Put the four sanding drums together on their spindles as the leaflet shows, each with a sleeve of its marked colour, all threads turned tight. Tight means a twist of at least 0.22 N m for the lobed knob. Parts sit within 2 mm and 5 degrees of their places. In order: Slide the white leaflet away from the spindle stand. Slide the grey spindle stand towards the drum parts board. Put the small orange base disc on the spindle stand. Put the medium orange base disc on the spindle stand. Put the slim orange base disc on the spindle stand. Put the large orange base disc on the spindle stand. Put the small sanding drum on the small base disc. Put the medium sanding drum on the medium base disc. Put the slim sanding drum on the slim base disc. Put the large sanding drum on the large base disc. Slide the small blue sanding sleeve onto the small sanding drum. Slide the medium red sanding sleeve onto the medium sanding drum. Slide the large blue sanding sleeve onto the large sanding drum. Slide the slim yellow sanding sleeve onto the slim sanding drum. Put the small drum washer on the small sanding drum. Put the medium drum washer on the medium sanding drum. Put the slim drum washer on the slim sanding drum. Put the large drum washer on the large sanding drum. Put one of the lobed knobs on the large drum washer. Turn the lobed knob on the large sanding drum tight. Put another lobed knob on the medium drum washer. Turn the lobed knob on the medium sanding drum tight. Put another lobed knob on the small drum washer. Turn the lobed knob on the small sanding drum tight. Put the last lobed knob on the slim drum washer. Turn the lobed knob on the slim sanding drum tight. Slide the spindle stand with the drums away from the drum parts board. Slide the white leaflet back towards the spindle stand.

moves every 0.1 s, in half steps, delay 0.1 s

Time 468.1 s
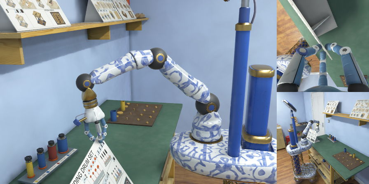C516 R459630514518598498460509591010t500490647i512507646m487508646e521550547

Ri500500499m504497500
Ri500500499m504498500
Rm504498500
Rm505497500
Rt500512493i488493493m512493492
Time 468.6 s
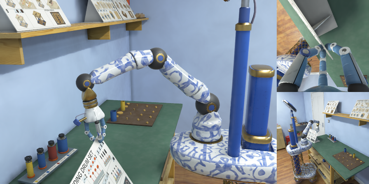C516 R459630514518598498460509591004t500493648i513508647m492505647e521550547

Rt500521487i476486484m523487482
Rt500524483i472484479m526485476
Rt500520488i477486484m522487483
Rt500519488m521487483
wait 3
R501500504
R502500510
R503500514
